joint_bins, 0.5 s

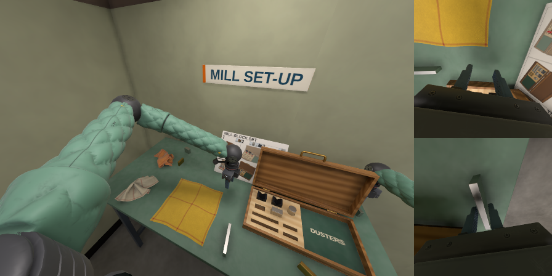R joints 62 47 -70 58 82 -92 -1, 872 -551 893, -25 10 -96, 15 -98 -14, 25. L joints 96 38 -118 114 -97 65 -25, 672 111 985, 0 -1 -100, 98 -20 0, 47. Torso joints 829. Base. Head 22 32. Camera 149 31 1609, 78 32 -54, 37 -93 -1

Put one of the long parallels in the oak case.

128 127 128 127 128 128 127 22 136 157 119 125 131 127 81 115 129 128 128 128 128 128
